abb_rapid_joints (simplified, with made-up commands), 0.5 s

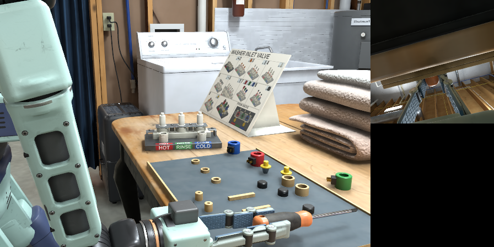R joints 80 82 11 108 101 78 -12, 441 -300 812, 100 5 -5, -5 100 0, 32. Torso joints 375. Camera 160 -765 1112, 28 93 -25, 96 -29 0
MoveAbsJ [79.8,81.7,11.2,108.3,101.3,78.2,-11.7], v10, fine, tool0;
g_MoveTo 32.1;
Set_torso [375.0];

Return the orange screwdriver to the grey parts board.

MoveAbsJ [80.0,84.1,11.1,106.8,101.2,78.9,-12.7], v30, fine, tool0;
g_MoveTo 0.2;
